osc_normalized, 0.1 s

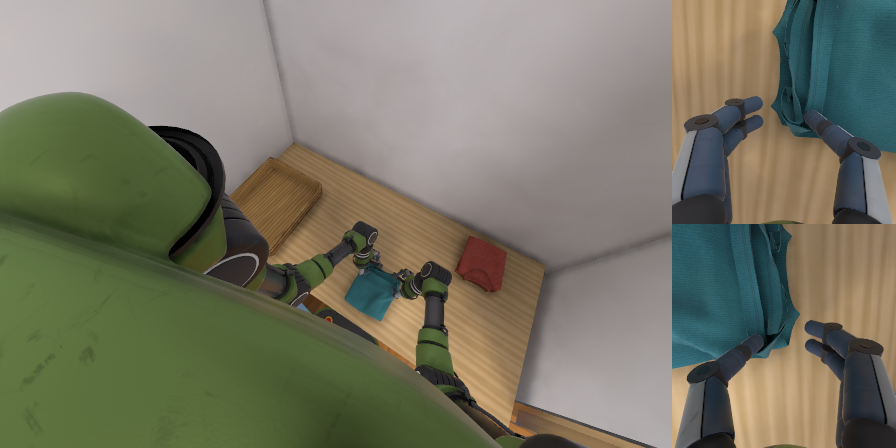R 414 -67 51, 26 31 -92, 96 -1 27, 46, tips 0 -32 145, 12 31 147, -12 31 147. L 416 67 51, 25 -31 -92, -96 1 -27, 46, tips 0 32 145, 12 -31 147, -12 -31 147. Base. Camera 87 35 1021, 38 25 -89, 55 -84 0

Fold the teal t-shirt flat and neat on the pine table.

[0.004, -0.008, 0.033, -0.020, -0.037, 0.076, 0.26, 0.000, 0.000, 0.000, 0.000, 0.000, 0.000, 0.000, 0.000, 0.000, 0.005, 0.005, 0.031, 0.019, -0.033, -0.073, 0.27, 0.000, 0.000, 0.000, 0.000, 0.000, 0.000, 0.000, 0.000, 0.000, 0.000, 0.000, 0.000]
